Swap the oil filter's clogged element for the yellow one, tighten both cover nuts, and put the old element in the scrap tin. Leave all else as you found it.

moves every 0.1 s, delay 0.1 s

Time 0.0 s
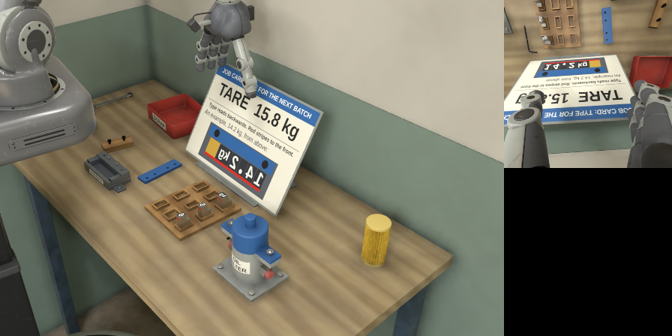C534 R487640560500600500447500585152t500408676i530590678m500590678r470590678e423504526

hold
B496500501
B487500505
B475500510
B463499515
B453499519
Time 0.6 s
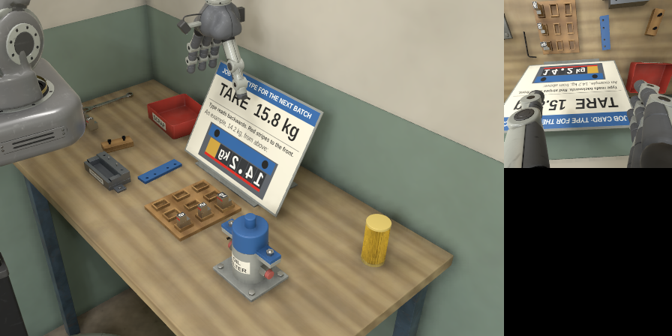C534 R479640558500600500445500584152t500408676i530590678m500590678r470590678e417504523

B445499520
B440499522
B439499524
B440499524
B443499523
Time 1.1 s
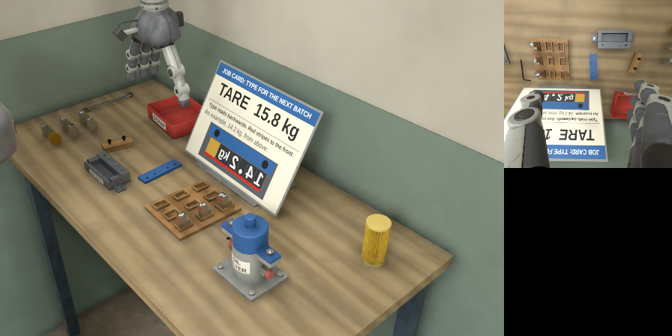C534 R445640548500600500438500579152t500408676i530590678m500590678r470590678e388504509

B449499520
B457499517
B468499512
B480500507
B492500502
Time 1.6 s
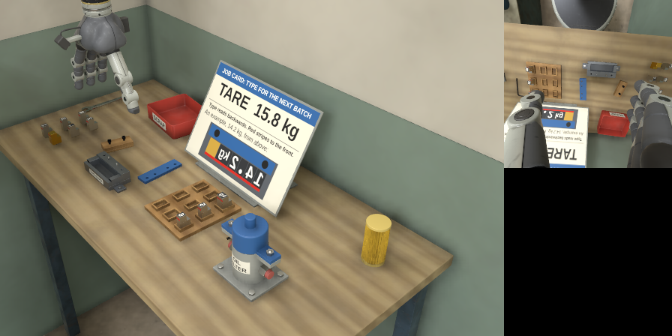C534 R420639538500600500433500574152t500408676i530590678m500590678r470590678e364504494

hold
hold
hold
hold
hold
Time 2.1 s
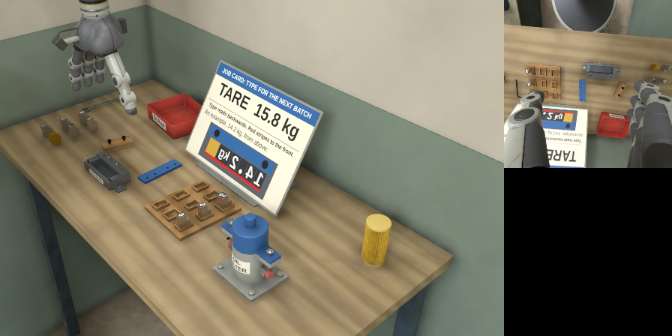C534 R419640538500600500433500574152t500408676i530590678m500590678r470590678e362504493

hold
hold
Ri500506497r500506497
Ri500517492r500517492
Ri500524487r500524487
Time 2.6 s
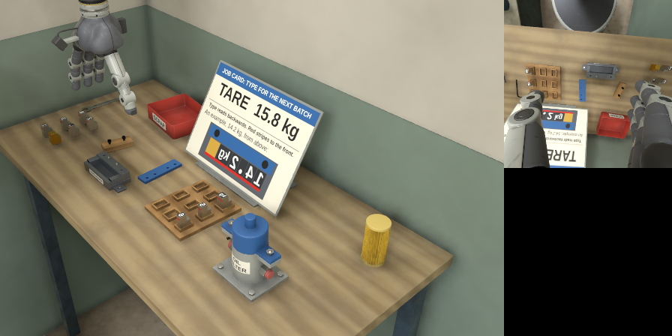C534 R419640538500600500433500574152t500408676i530593677m500590678r470593677e362504493

Ri500526483r500526483
Ri500518486r500518486
Ri500511491r500511491
hold
hold
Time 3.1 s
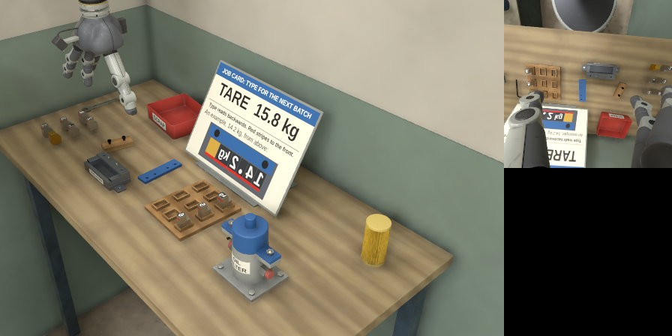C534 R419640538500600500433500574152t500407676i530624657m500590678r470624657e362504493

R508501496500505500500t500504500m500496500
R518502493500510499500t500512500m500488500
R526503489501515499500t500511500
R530503486501518498500t500510499m500490499
R532504483501519498500t500508499m500490499
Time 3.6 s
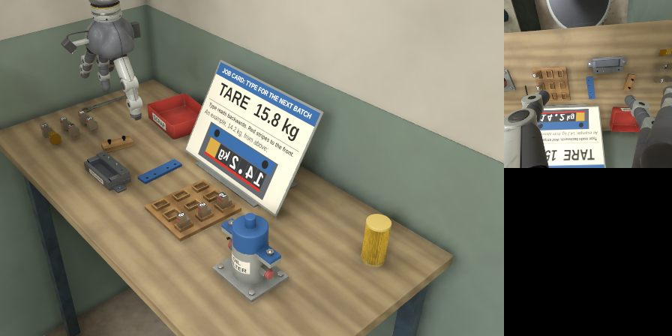C534 R428641534501600501447500585137t500418676i530625657m500578678r470625657e365505494

R534504481501521498500t500507500m500489500
R536505479501522498500t500507500m500488500
R535505478501522498500t500507500m500487500e513509507
R533504477501521498500t500507500m500488500e513509507
R532504476501520498500t500508499m500488500e514508504
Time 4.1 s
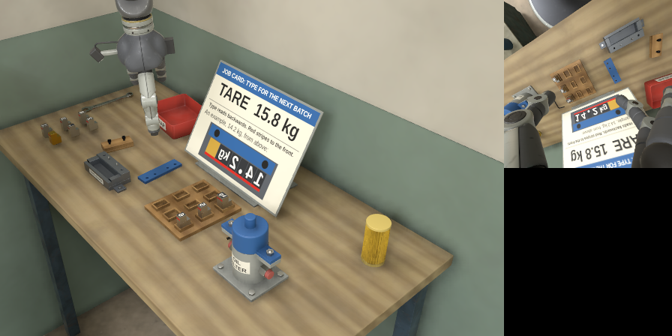C534 R447643523505600501486500599108t500429676i530625657m500560678r470625657e373509497

R532504474502521498500t500508499m500488499e515508502
R531504473502521498500t500509500m500488495
R529504472502520498500t500509500m500488489
R529504471502520498500t500510500m500487484
R528504470502521498500t500510500m500489488
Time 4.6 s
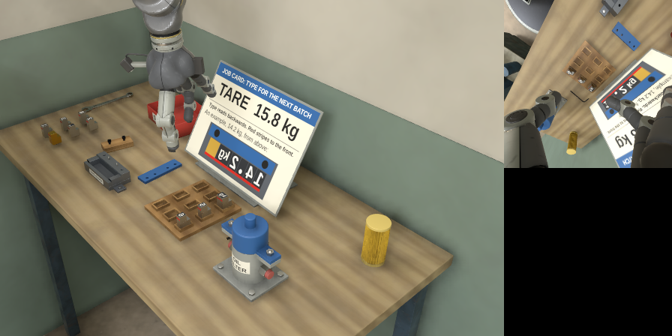C534 R465646508508600502527496596076t500441676i530625657m500540670r470625657e382514498

R527504469502521498500t500510499m500490493
R526503469502520498500t500512492m500490498e516509499
R524504468502520498500t500512487m500487499e516510499
R524504467503520498500t500512484m500489500e516509496
R523503466503520498500t500511489m500495500
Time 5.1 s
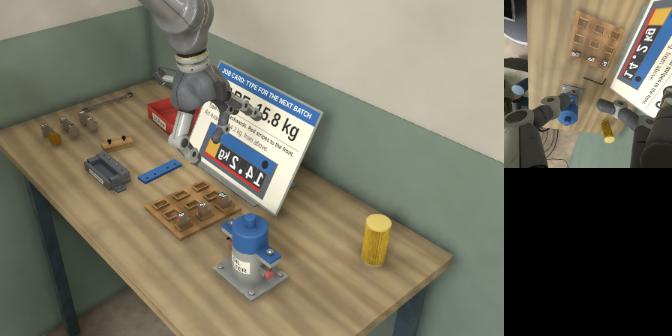C534 R479648490512599502563491578040t500459667i530625657m500522660r470625657e391519497

R521503464503519498500t500509494m500496500
R520503464503519498500t500507498m500498500
R519503464503520497500t500505500
R518503463503520497500t500504501
R517502463503519498500t500507500e516510493
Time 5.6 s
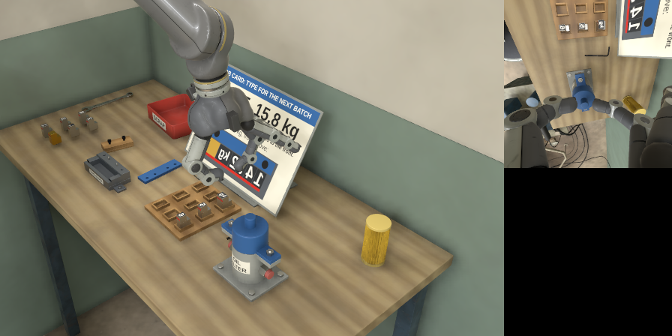C534 R491650470516599502587485547023t500471658i530625657m500517660r470625657e401524492

R515502464503518498500t500506500
R512503468503516498500t500506500
R510501472502514498500t500505500
R508501477501511499500t500501499m500498499r500499501
R505501484501508499500t500503498i500495504m500493497r500495504
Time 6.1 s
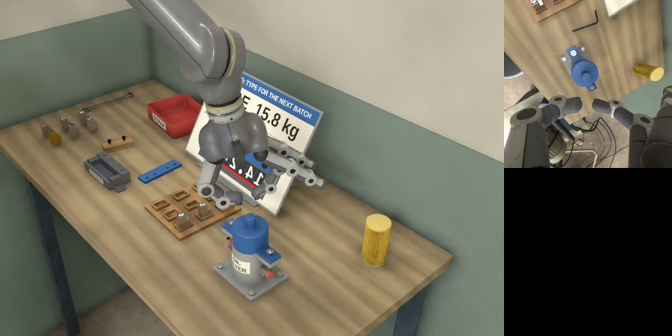C534 R498651451520598502597480517015t500479658i530625657m500517660r470625657e409529487

R503500491501504499500t500501499i500499501m500498499r500499500
Rt500504499i500496503m500496498r500497503
Rt500501501i500502498m500504502r500503498
hold
R501502500
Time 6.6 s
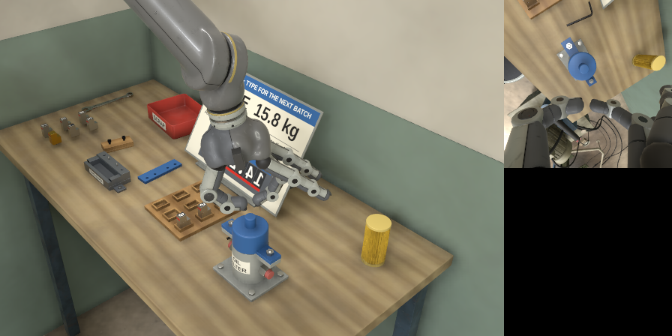C534 R499651448521598502597479512010t500481657i530622659m500514659r470624658e411530485

R505508500500500503500
R510516500499500507500
R516525501499500510500
R519530501499500511500
R515529500499500510500
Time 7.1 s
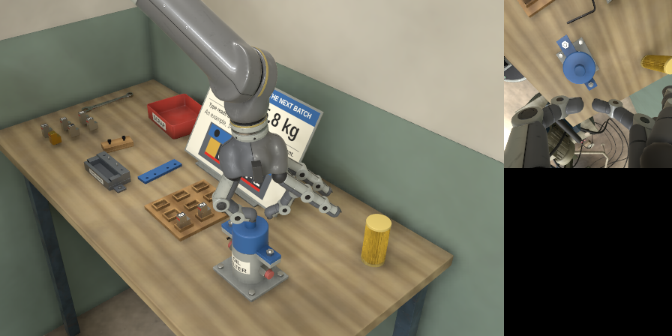C534 R503658448511599501599489512012t500481658i530624657m500517660r470625657e419539485

R510526500500500507500
R505521500500500503500e511523497
R502516500e505514501
R500509500
R500502500
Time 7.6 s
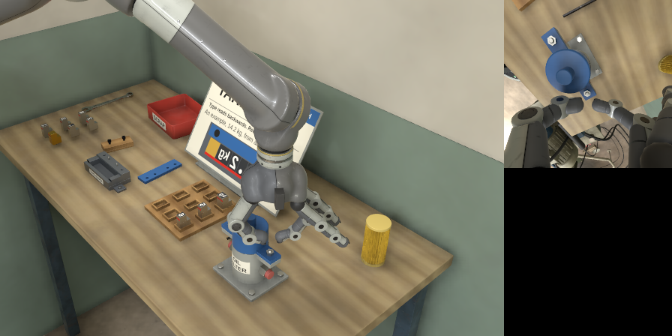C534 R508672448499600500599501512012t500481658i530624657m500517660r470625657e428556482

hold
hold
R500505501
R500510500
R500512500
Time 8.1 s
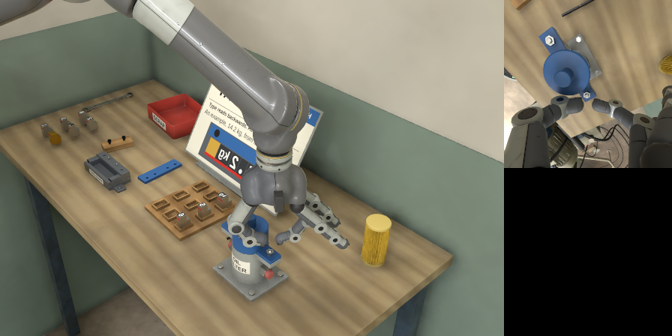C534 R508674448500600500599500512012t500481658i530624657m500517660r470625657e428557482

R500510500
R500507500
R500506501
R500506501
R499506500
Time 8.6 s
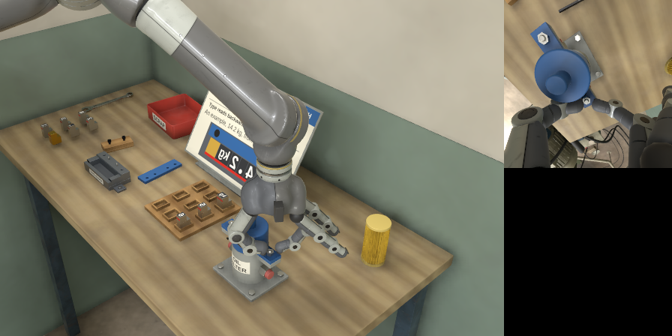C534 R508678448500600500599500512012t500481658i530624657m500517660r470625657e429560482

R499505500
R500503500
R500504500
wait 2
R500499500
R500496500m500497501
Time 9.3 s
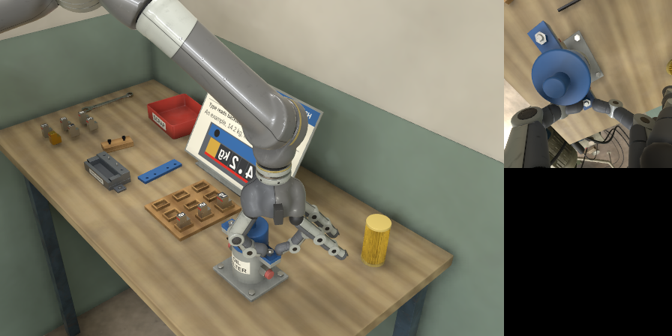C534 R508680448500600500599500512013t500481657i530624657m500517660r470625657e430561482

R500496500m500495500
Rm500495500
Rm500495500
Rm500495500
Rm500499500
R499500500t500503499i500498502m500496498r500499501
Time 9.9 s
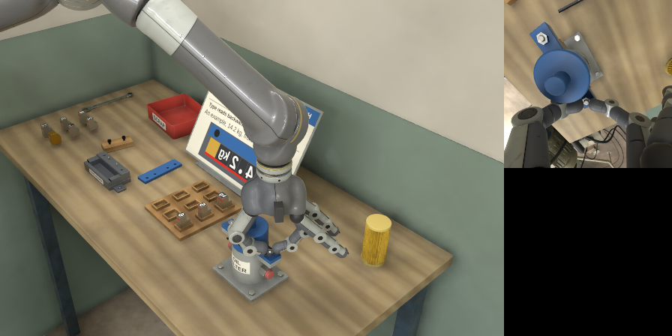C534 R508678448500600500599500512007t500481658i530624657m500511661r470625657e429560482

Rt500505497i500495505m500493495r500495504
Rt500506497i500493506m500491494r500491508
Ri500492506
Rt500506497i500492506m500489494r500492506
Ri500492506r500492506
Ri500492505r500492505
